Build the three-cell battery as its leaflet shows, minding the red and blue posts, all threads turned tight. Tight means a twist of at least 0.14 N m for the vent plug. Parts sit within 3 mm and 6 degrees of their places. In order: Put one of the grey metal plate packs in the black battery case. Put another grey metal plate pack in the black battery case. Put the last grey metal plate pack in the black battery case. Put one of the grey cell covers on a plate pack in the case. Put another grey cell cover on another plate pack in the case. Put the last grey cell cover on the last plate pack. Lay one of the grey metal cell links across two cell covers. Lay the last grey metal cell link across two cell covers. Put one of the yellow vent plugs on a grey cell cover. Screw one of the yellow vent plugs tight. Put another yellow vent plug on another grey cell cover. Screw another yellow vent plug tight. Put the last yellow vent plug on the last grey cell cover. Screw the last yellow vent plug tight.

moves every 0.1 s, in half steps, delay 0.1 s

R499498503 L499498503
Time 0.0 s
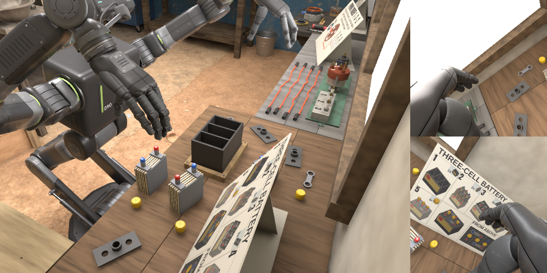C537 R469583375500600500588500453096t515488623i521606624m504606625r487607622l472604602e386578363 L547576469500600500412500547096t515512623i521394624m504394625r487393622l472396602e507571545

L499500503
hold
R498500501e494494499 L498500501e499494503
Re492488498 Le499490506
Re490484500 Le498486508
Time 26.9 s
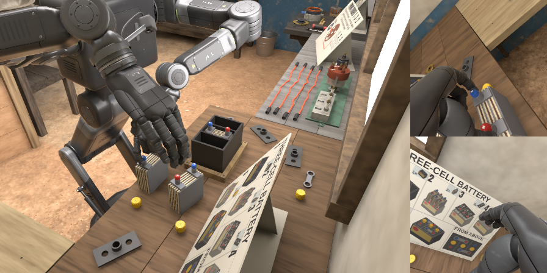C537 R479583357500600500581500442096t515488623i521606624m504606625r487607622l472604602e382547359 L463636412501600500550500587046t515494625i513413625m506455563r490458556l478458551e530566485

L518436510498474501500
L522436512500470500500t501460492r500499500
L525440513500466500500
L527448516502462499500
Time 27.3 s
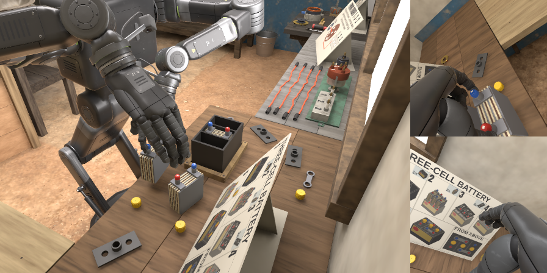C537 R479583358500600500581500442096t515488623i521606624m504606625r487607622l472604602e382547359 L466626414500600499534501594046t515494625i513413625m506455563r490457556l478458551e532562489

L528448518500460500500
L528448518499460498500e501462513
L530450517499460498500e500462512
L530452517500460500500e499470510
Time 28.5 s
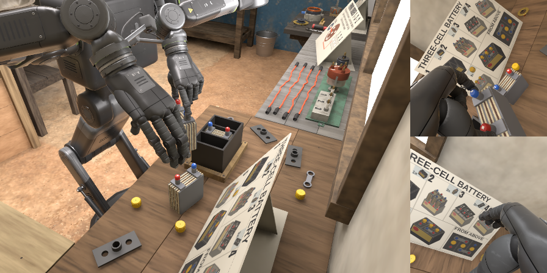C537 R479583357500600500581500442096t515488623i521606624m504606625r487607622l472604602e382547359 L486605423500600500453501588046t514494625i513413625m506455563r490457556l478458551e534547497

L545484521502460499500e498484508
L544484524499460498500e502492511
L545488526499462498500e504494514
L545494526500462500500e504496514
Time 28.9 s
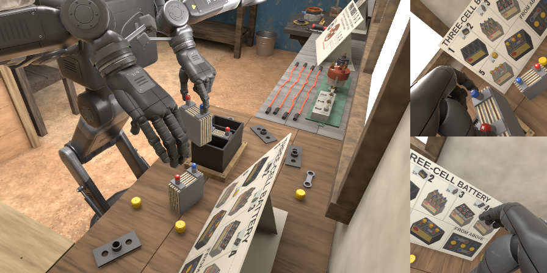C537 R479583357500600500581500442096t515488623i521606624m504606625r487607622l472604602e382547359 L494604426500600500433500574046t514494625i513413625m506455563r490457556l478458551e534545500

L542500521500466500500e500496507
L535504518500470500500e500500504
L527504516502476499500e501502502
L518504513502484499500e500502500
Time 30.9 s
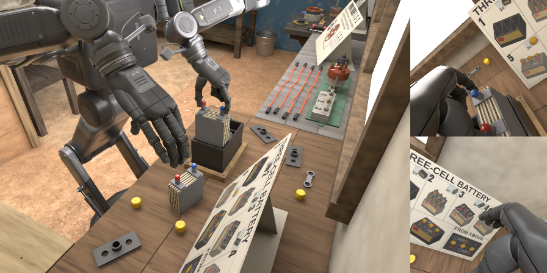C537 R479583357500600500581500442096t515488623i521606624m504606625r487607622l472604602e382547359 L506610432501600500411500545046t514494625i513413625m506455563r490457556l478458551e536549501

L499504503e497500495
L499500503e499498498
Le499500498
hold
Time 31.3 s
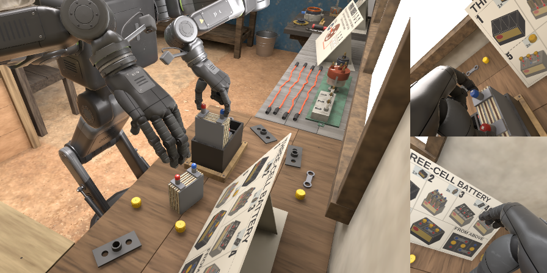C537 R479583357500600500581500442096t515488623i521606624m504606625r487607622l472604602e382547359 L506613432500600501411500545046t514494625i513413625m506455563r490457556l478458551e536550500

hold
hold
L499504506
L499520506
L499532506e501516494
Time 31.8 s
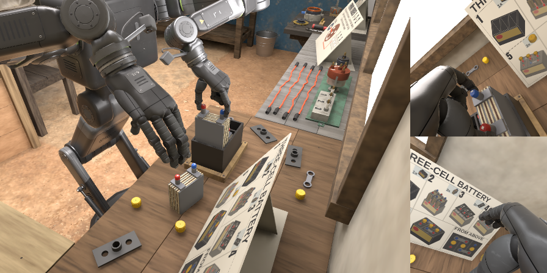C537 R479583358500600500581500442096t515488623i521606624m504606625r487607622l472604602e382547359 L506613432501600500411500545046t514494625i513413625m506455563r490457556l478458551e536550500

L499534503e499516491
Re500502500 L499538503e501524490
L498542504e502530492
L498544504e501524490
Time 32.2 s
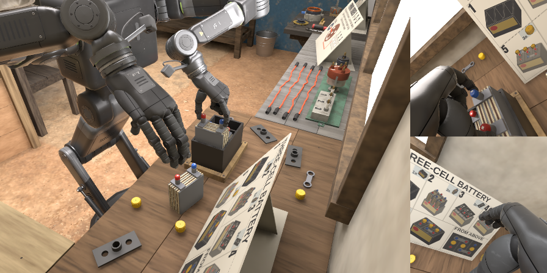C537 R479583357500600500581500442096t515488623i521606624m504606625r487607622l472604602e382547359 L506623432501600501411500545046t514494625i513413625m506455563r490457556l478458551e536555499

L499542503
L500532504
L499522503
L499514503t501461492
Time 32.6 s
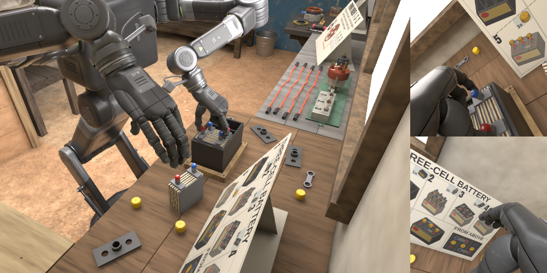C537 R479583357500600500581500442096t515488623i521606624m504606625r487607622l472604602e382547359 L506633432500600501411500545046t514494625i513413625m506455563r490457556l478458551e536561497

L498510504
L498502504
hold
L500494504
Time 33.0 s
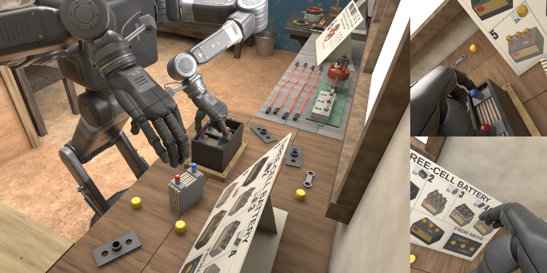C537 R479583357500600500581500442096t515488623i521606624m504606625r487607622l472604602e382547359 L506636432501600500411500545046t514494624i513413625m506455563r490457556l478458551e536564496

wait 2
L500500504t500480499i503521499
Lt500499500i500500501
Lt500501500i500499500
Lt500501500i499499500
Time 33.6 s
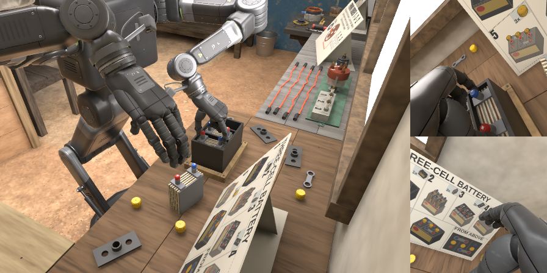C537 R479583358500600500581500442096t515488623i521606624m504606625r487607622l472604602e382547359 L506637432501600500411501545047t514496624i514412626m506455563r490457556l478458551e536564497

L499500503t500501500i500499500
Lt500502500i500498500
Lt500506500i500494500m500501504r500502503l500501503
Li501493500m500501506r500501503
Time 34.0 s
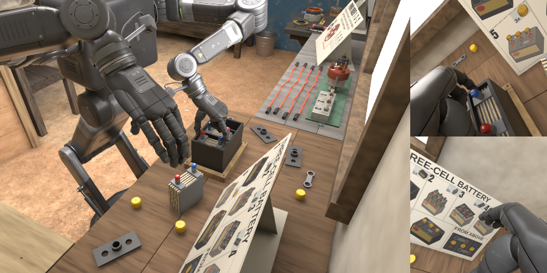C537 R479583358500600500581500442096t515488623i521606624m504606625r487607622l472604602e382547359 L506637432501600500411500545051t514498624i514410626m506455563r490457556l478458551e536564497

Lt501502500i502492499m500500506r500502506l501502506
Lt501498500i502492499m500500506r500500504l501501503
Li502491498m500500505r500500504
Lt500498500m500501504r500500502l500500502
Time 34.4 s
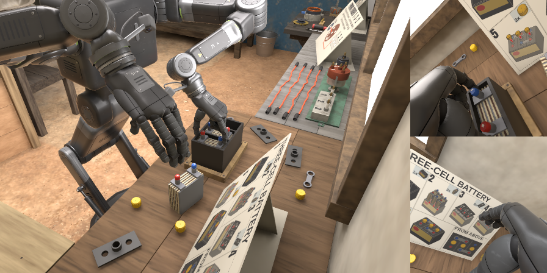C537 R479583358500600500581500442096t515488623i521606624m504606625r487607622l472604602e382547359 L506637432501600500411500545055t515502624i515408626m506456570r490459562l479460556e536564497

L502498499t500501500i502488498r500500502
L502492499r500500502
L502482499i502487498m500500501l500500502
L503468501i500499499r500501501
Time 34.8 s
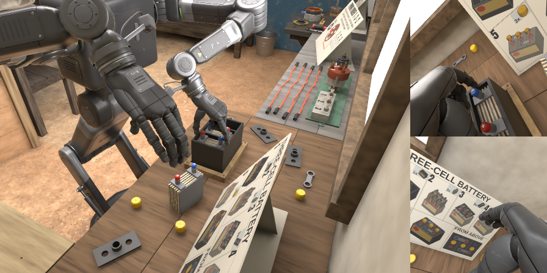C537 R479583358500600500581500442096t515488623i521606624m504606625r487607622l472604602e382547359 L506636432501600500410501545059t515502624i516398624m506457574r490459565l478460558e536564496

L500454500500506500500t500502500i499505501r500501501e499466506
L494446494500514500500i498506501
L486452483500532500500
L480470465500556500500l501501500
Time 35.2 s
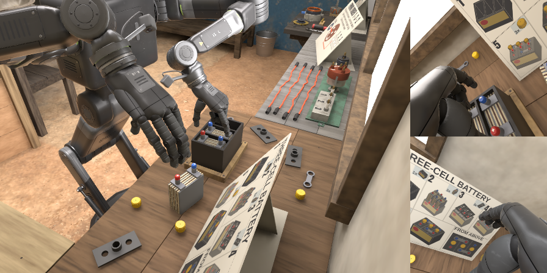C537 R479583358500600500581500442096t515488623i521606624m504606625r487607622l472604602e382547359 L505627431501600500414500551060t515503624i515401625m506457574r490460566l478460559e536558498

L476484451500576500500e504484517
L473492443498586501500e504488517
Re500498500 L472492442498590501500
L471492440498590501500
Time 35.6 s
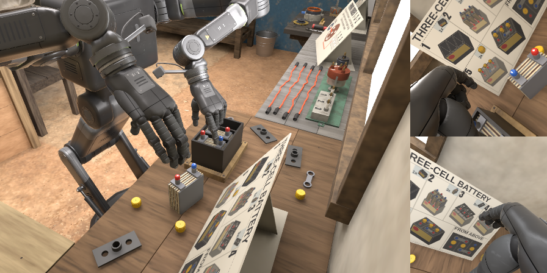C537 R479583357500600500581500442096t515488623i521606624m504606625r487607622l472604602e382548359 L500624420501600501451500587060t515504624i515402625m506457574r490460566l479461559e537554501

L472492445498586501500
L472500449499582503500
L476496451499576503500e487490473
L476494451498572501500e485508462
